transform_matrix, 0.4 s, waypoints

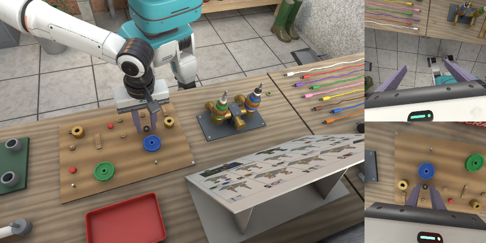R 442 -325 879, 0 0 -100, -28 -96 0, 32. L 341 228 1179, 0 0 -100, 0 -100 0, 128. Base. Camera 771 -459 1429, -43 36 -83, 57 82 6
right matrix: 0.960 -0.280 0.000 0.442 -0.280 -0.960 -0.002 -0.325 0.000 0.002 -1.000 0.879; gripper: 0.032
left matrix: 1.000 0.000 -0.001 0.341 0.000 -1.000 -0.001 0.228 -0.001 0.001 -1.000 1.179; gripper: 0.128
base: 0.000 0.000 0.000

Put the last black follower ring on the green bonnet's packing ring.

right matrix: 0.960 -0.281 -0.001 0.442 -0.281 -0.960 -0.003 -0.324 0.000 0.003 -1.000 0.879; gripper: 0.000
left matrix: 1.000 0.000 -0.001 0.342 0.000 -1.000 -0.001 0.228 -0.001 0.001 -1.000 1.179
